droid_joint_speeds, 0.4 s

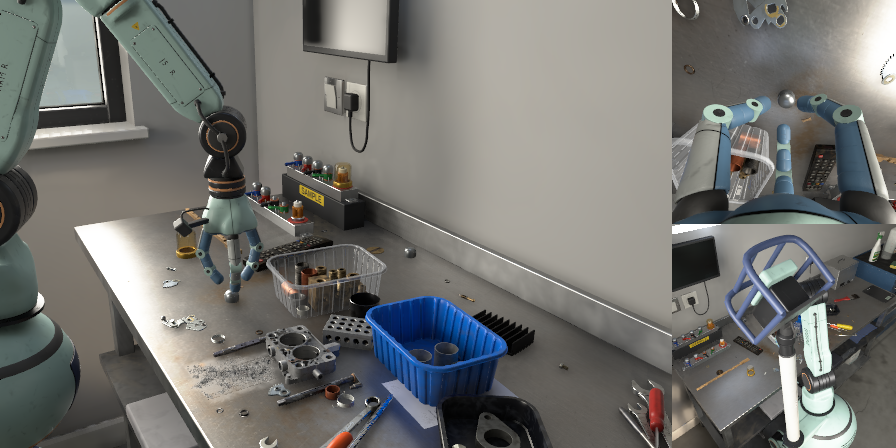R joints 20 5 131 6 35 -99, 306 -115 44, 1 0 -100, 27 96 0, 36, tips 0 -26 147, 22 13 147, -23 12 146. Torso joints 237. Base. Camera -55 -1033 488, 49 80 -34, 85 -52 1

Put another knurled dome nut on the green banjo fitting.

[0.00, 0.01, 0.00, 0.00, -0.02, 0.00, 0.75, 0.000, 0.000, 0.000, 0.000, 0.000, 0.000, 0.000, 0.000, 0.000, 0.000, 0.000, 0.000, 0.000]
